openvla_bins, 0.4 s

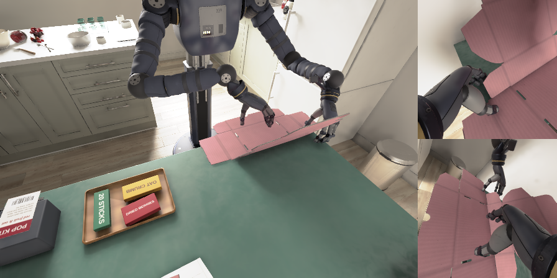R 183 -67 776, 10 82 56, 99 -3 -14, 84, tips 15 -3 124, 20 95 127, 5 97 125, -13 97 121, -28 98 106. L 413 -25 793, -40 74 54, -18 -64 75, 69, tips 15 -5 125, 21 -89 126, 4 -89 125, -12 -89 122, -28 -92 108. Base. Camera 1419, 0 -72 -70

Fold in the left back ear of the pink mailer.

125 143 116 120 79 98 209 128 129 128 128 130 128 128 126 128 128 125 128 128 127 128 128 128 128 128 128 128 184 128 128 128 128 128 128 128 128 128 128 128 128 128 128 128 128 128 128
